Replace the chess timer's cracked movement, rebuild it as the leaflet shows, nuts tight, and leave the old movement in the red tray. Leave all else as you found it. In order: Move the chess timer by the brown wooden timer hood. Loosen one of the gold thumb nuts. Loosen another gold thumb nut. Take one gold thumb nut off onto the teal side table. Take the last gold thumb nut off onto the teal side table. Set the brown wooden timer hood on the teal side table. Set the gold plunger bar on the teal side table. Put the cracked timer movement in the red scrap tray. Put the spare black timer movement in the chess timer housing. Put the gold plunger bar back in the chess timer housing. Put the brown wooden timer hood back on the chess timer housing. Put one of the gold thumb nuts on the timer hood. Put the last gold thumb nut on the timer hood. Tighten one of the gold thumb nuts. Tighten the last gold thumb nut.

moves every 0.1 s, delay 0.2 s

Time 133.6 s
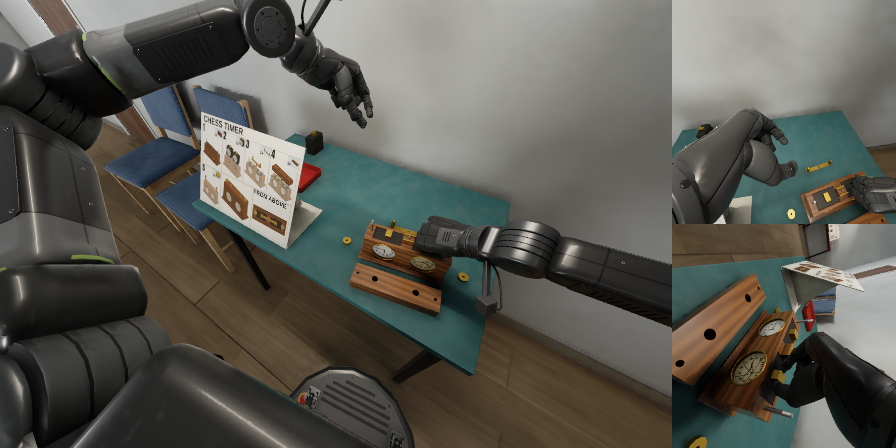C550 R551615329521584550408500539005t515531624i516558626m507544566r490540559l479540554e621557247 L509550363550584479461500408016t515475624i515431626m507457574r490460566l478461559e405525318

R500466499t500508498i501492497m500501498
R500463498t500510498i501491497r499501499l500501499
R500463499t501512497i502489496m500501499
R500464499t501513496i502488495r500501499l500501499
R500464499t501515495i503486494r500501499
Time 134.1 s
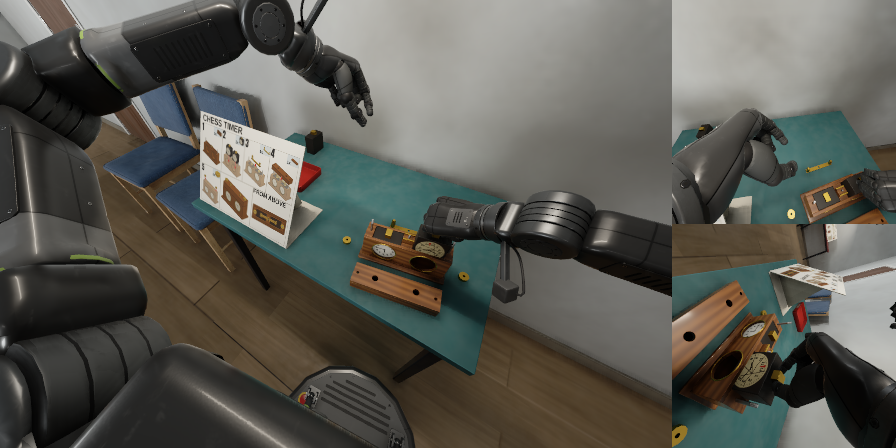C550 R551599329521584550408500539005t515531624i516557625m507545564r490541557l478541552e621548246 L509550363550584479461500408016t515475624i515431626m507457574r490460566l478461559e405525317

R501460500t501516495i503485494e499479497
R505458501r500501499e499477495
R517463506500498500500
R532471512500497500500
R544483516500497500500
